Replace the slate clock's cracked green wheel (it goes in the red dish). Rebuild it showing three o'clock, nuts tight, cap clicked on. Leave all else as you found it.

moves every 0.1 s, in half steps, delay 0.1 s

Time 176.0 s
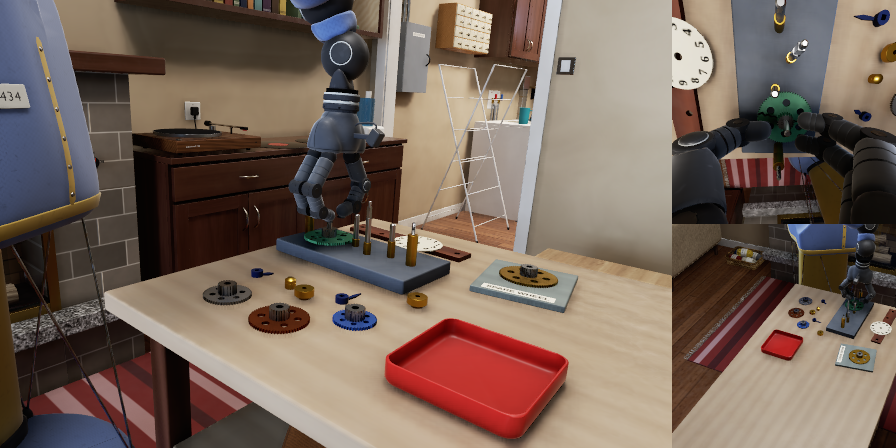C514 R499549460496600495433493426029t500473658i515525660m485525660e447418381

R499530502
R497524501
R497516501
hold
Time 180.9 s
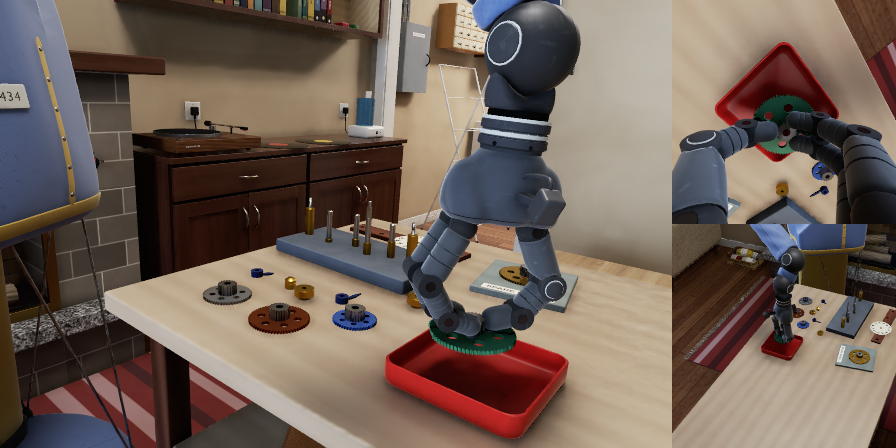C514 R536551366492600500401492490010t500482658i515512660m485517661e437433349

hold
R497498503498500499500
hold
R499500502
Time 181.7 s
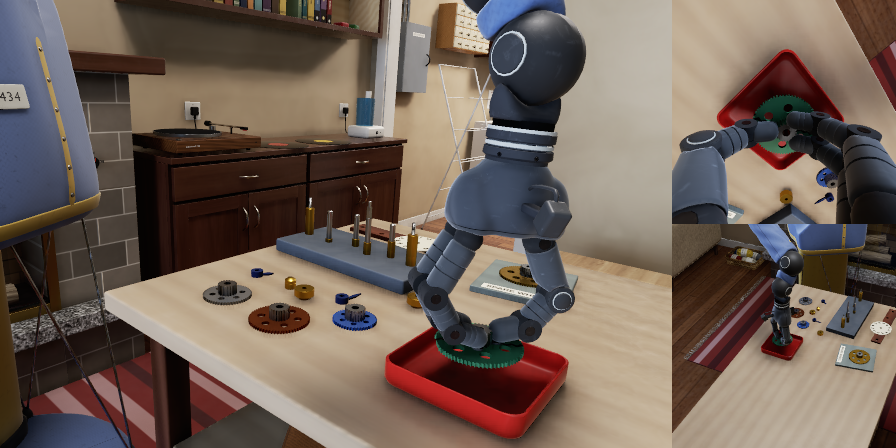C514 R537554365493600499401493491010t500482658i515512660m485517661e438435349

R499528502
R499530502
R497526501
R497516501e506526494
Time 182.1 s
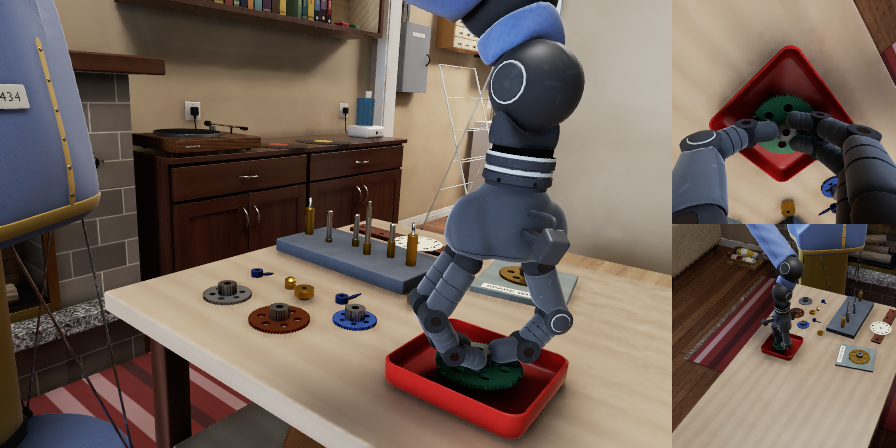C514 R537560364493600499401493491010t500482658i515512660m485517661e439438349

R499508504e505528491
Re506520496
hold
R497502501
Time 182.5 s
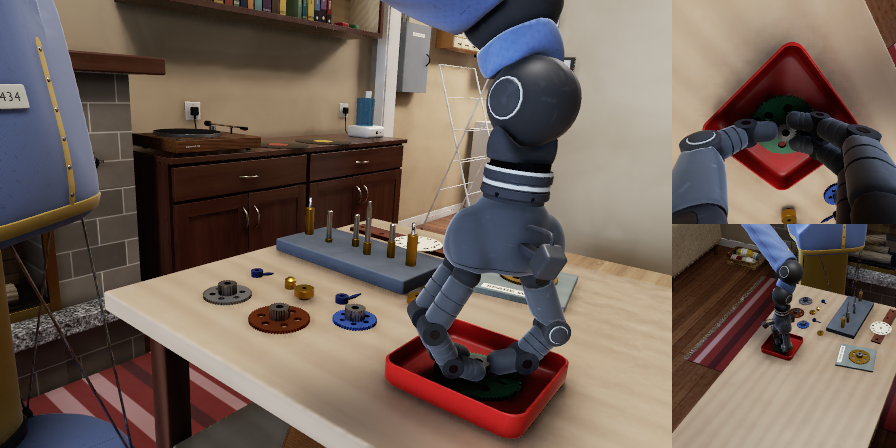C514 R537562365493600499401493491010t500482658i515512660m485517660e439442347

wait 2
Rt500504498i500499500m500494497
Rt500500501i500499500m500499500
Rt500498500i500502500m500501500
Rt500497500i500503500m500503500
Rt500496500i500505500m500504500
Rt500492501i500512500m500508500
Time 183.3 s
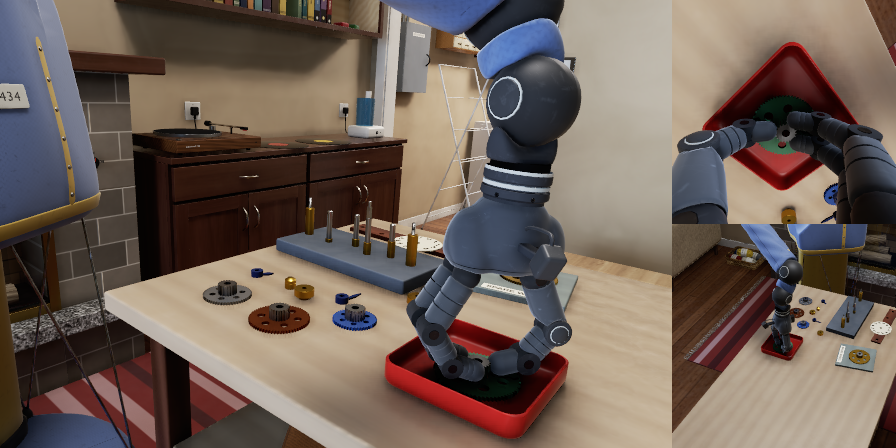C514 R537562365493600499401493491013t500480658i515513660m485518660e439442347

Rt500491501m500506500
Rt500492501i500507500m500503500
hold
hold
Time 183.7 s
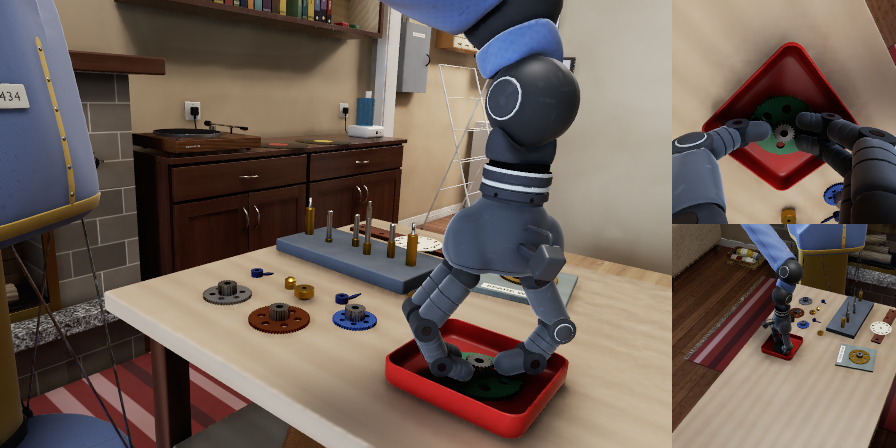C514 R537562365493600499401493491029t500472658i515524660m485525660e439442347

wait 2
R499498502t500499501
R499490502t500500501
R500480506500498500500
R502472511500496500500t500504500
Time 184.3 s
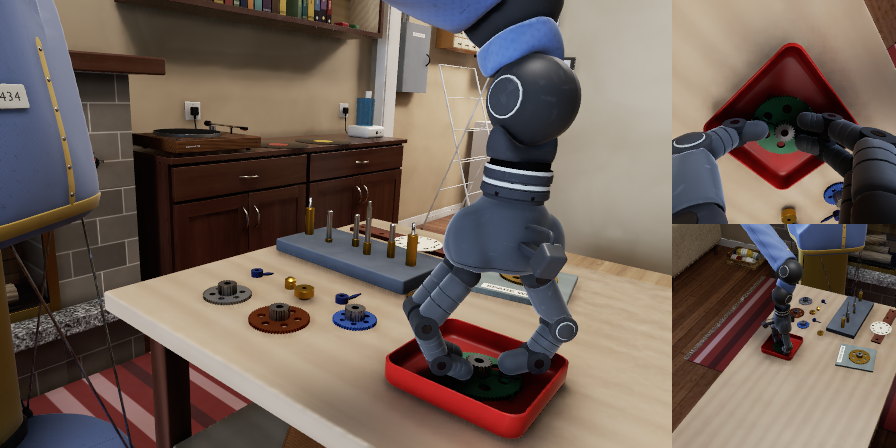C514 R537562365493600499401493491032t500470659i515524660m485525660e439442347

R510472531500492500500
R526474558500484500500
R538478579498478499500
R541484589498474499500
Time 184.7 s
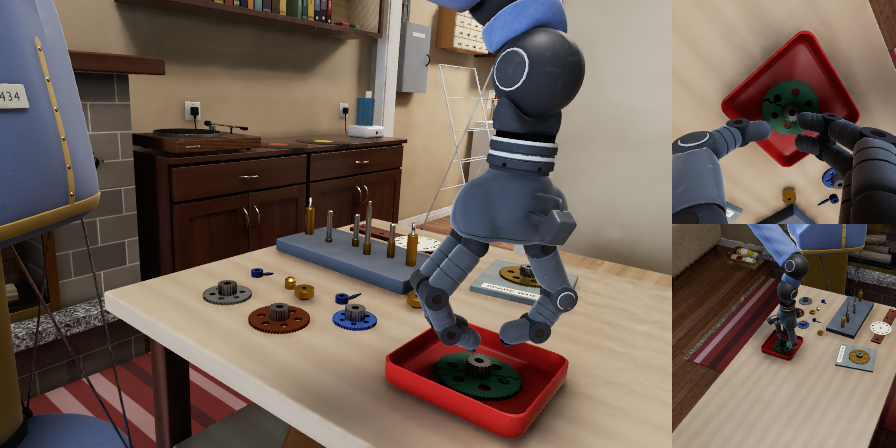C514 R541555371494600499402493484028t500474659i515524660m485525660e442439352

R543488589500474500500e546494584
R543490589500474500500
R542492591500472500500
R542496591501472498500
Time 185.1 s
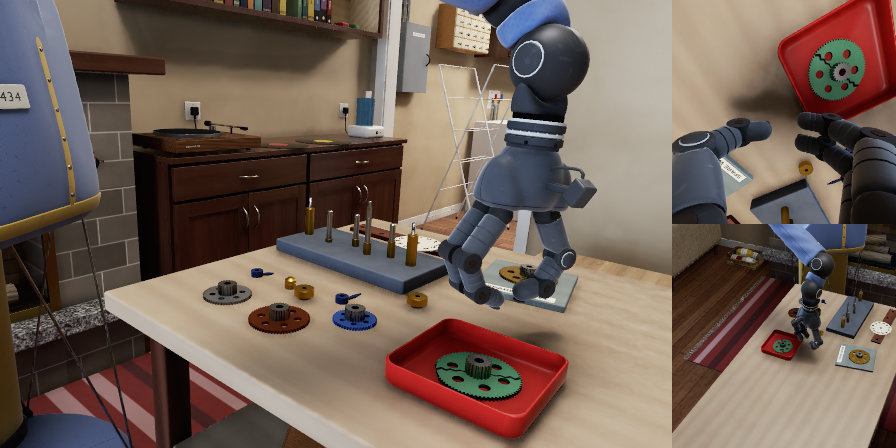C514 R551552391494600498407493465028t500474659i515524660m485525660e451437370

R542498591501474498500
R543496589500474500500
R544498592498474499500
R543502594499474497500
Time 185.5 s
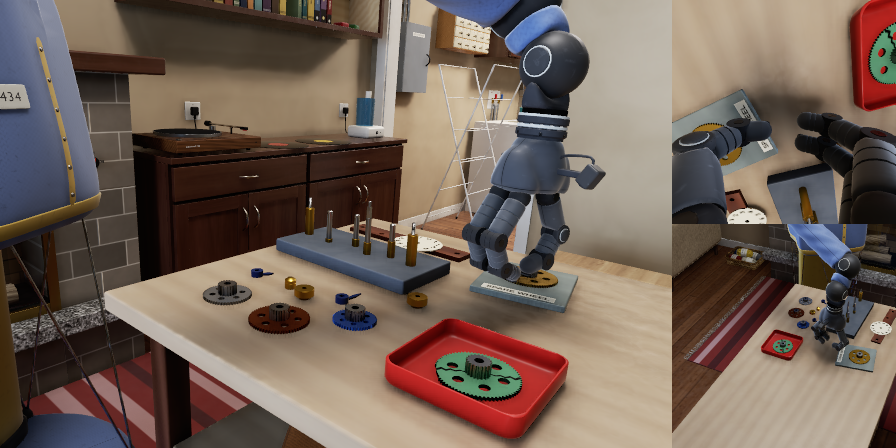C514 R561551410494600497416493446028t500474659i515524660m485525660e460439389

R539506586501474498500
R536506578500476500500
R529510563498482499500
R518514545499488497500
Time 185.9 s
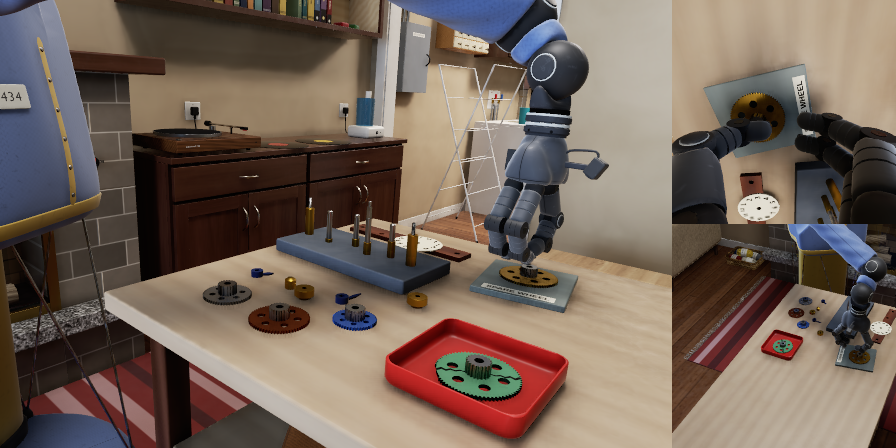C514 R571552429494600495429493430028t500474659i515524660m485525660e466444412

R509510522501492498500
R501504509
hold
R497500501
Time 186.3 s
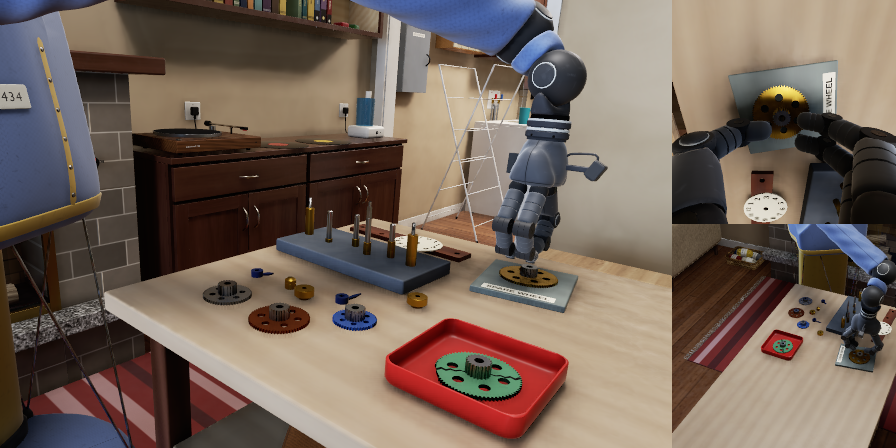C514 R574554436495600495434493426028t500474659i515524660m485525660e468447419

hold
hold
R500502500
R503502499
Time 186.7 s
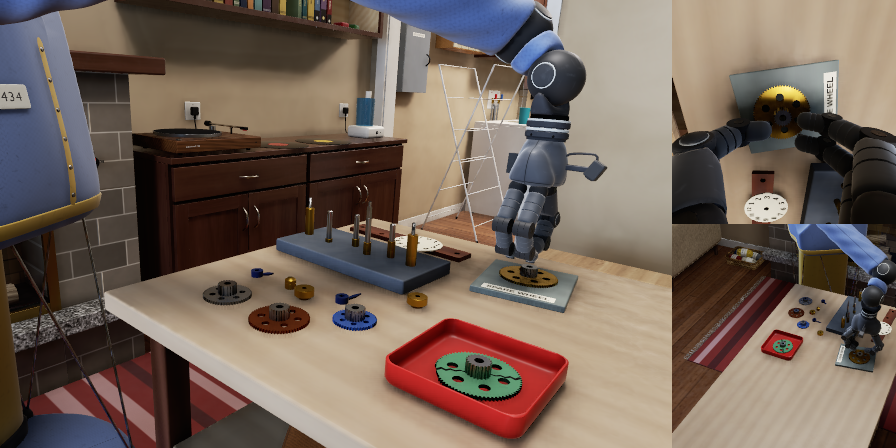C514 R574554436495600495433493426028t500474659i515524660m485525660e468447419

R504504499
R504504499
R502504501
R502506501
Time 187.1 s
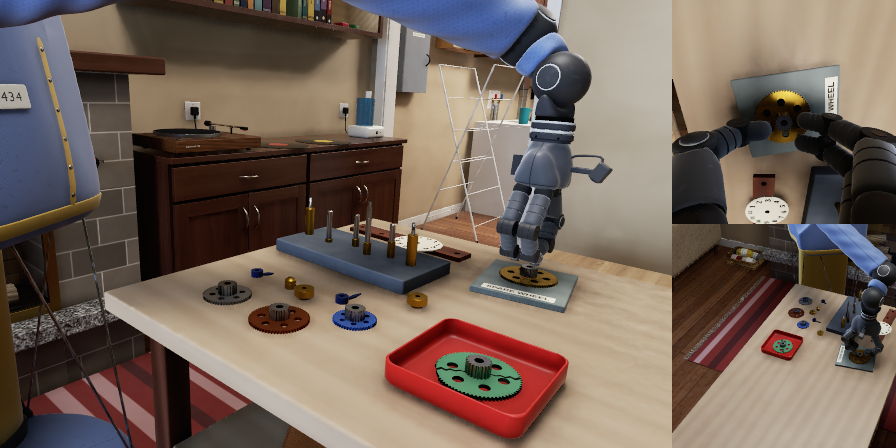C514 R575554435495600495433493426028t500474659i515524660m485525660e469448421

R502510501
R499516502
R497522501
R496522501
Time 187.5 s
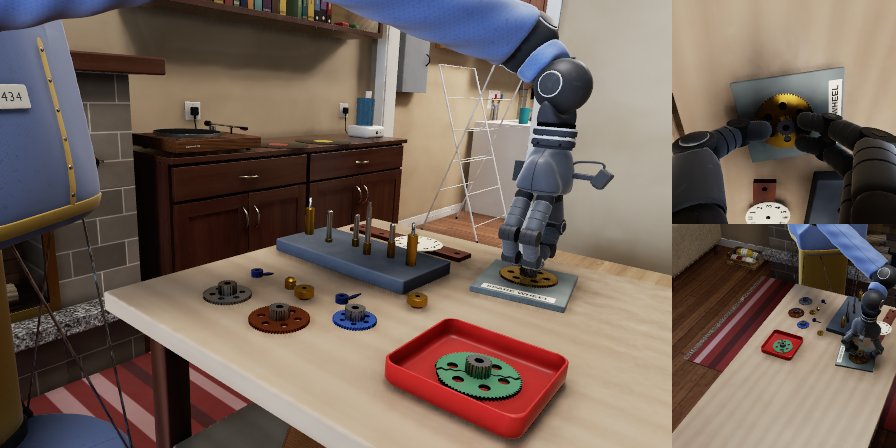C514 R576557435495600495433493426028t500474659i515524660m485525660e469451422

R496516501
R497510501
hold
hold
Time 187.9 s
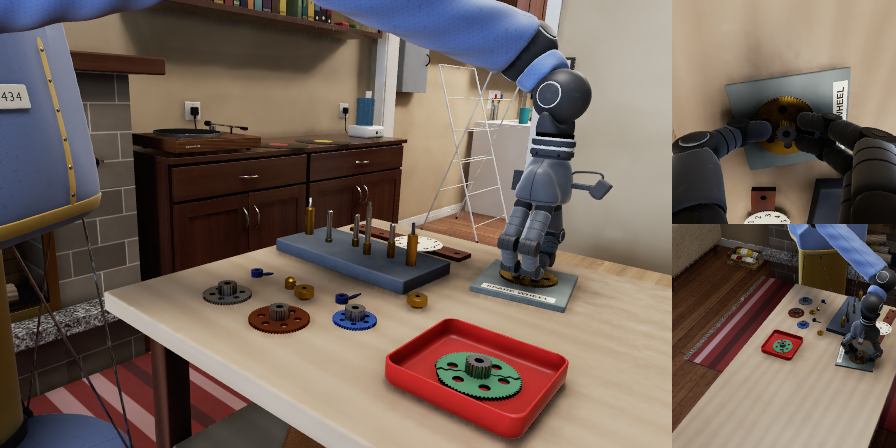C514 R576560435495600495433493426028t500474659i515524660m485525660e470452421

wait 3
R496502501
R494502500
hold
hold
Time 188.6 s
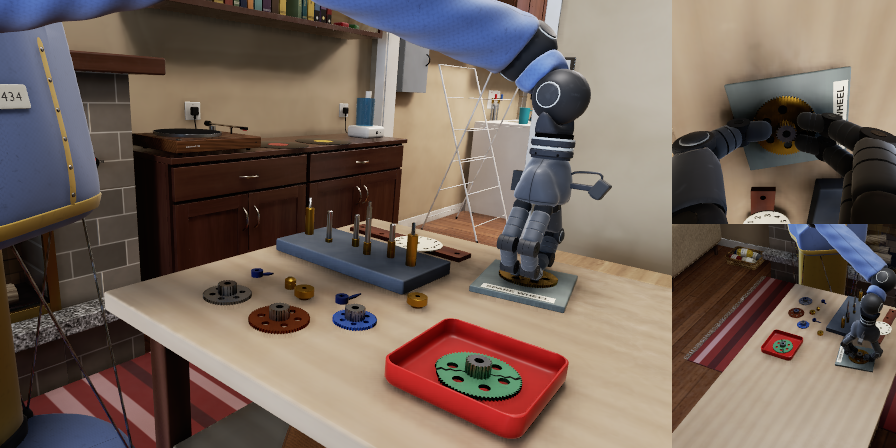C514 R576560435496600495433493426028t500474659i515524660m485525660e470452420

hold
Rt500504500i500495501m500494500
Ri500495500
Rt500504500i500495500m500494500
Rt500503500i500495500m500500499
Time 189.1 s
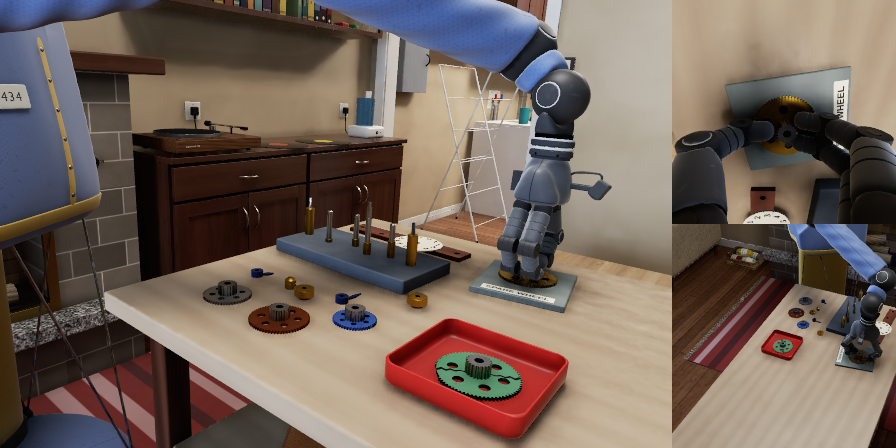C514 R576560435496600495433493426021t500477659i515520660m485520661e470452420

Rt500503500i500495500
Rt500503500i500495500
Rt500504500i500495500
Rt500504500i500495500
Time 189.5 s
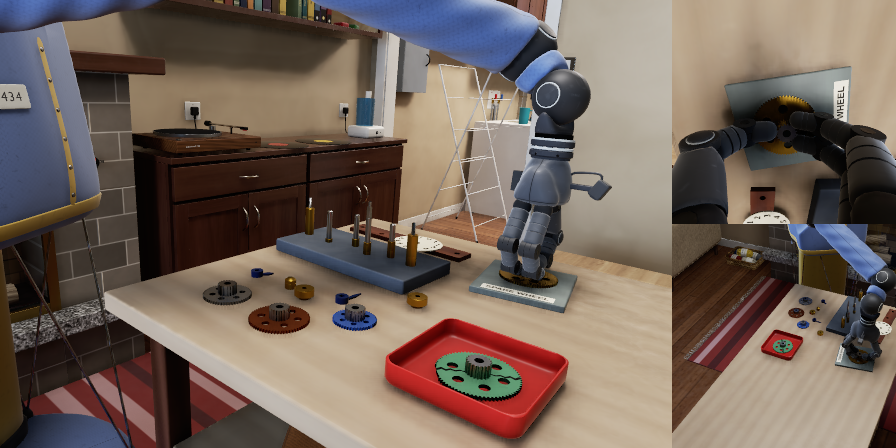C514 R576560435496600495433493426015t500481659i515515660m485521660e470452420

Rt500499500i500499500
Rt500501498i500498498m500498499
Rt500504497i500496497m500495498
Rt500507496i500494497m500493498
R497494503t500505497i500496498m500495498
